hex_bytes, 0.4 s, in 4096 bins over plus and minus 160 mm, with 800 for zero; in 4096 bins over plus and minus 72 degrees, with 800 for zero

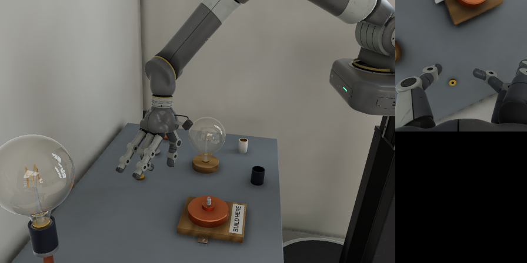R -93 565 935, -4 98 -20, -57 -18 -80, 69, tips 0 -56 176, 30 125 157, 0 36 165, -30 124 157. Base. Camera 656, 2 44 90, 100 -4 0

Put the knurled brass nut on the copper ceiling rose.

4677498BD9097D7548B218008AF7368008008008007DB7F9800800800800800800
